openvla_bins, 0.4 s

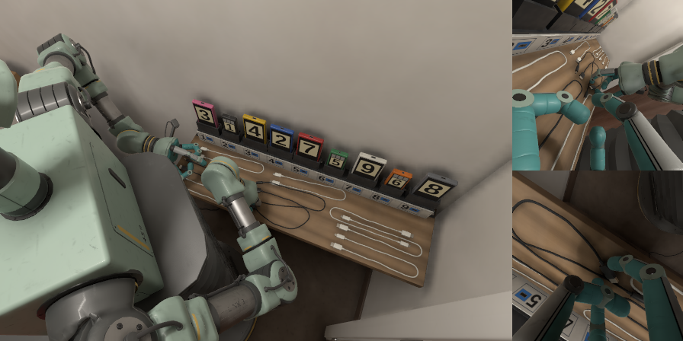R -2 106 950, 36 39 85, -85 -23 47, 32, tips 0 28 102, 19 12 146, -19 11 146. L -167 -24 947, 95 32 -5, 7 -35 -93, 10, tips 0 -1 147, 16 -9 109, -17 -10 108. Base. Camera 1705, -5 -48 -88

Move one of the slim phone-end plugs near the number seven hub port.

129 120 113 130 115 133 57 128 128 128 126 126 128 128 128 128 128 128 128 128 128 128 17 128 128 128 128 128 128 128 128 128 128 128 128
